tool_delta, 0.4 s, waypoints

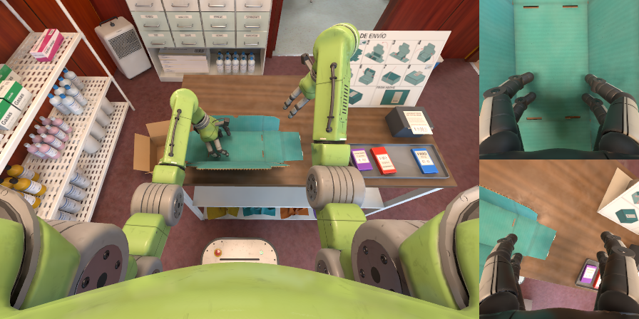R 231 518 486, 9 96 28, 90 -20 40, 126, tips 18 -74 147, 18 74 147, -18 74 147, -18 -74 147. L -66 693 422, 41 91 -2, -5 0 -100, 79, tips 18 48 146, 18 -48 147, -18 -48 147, -18 48 147. Base. Head 0 63. Camera 730, 0 89 45, 100 0 0

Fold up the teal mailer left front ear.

R489523559509484530500t500500500i500500500m500500500r500500500 L504501531500500500500t500499500i500500500m500500500r500501500 B500500500
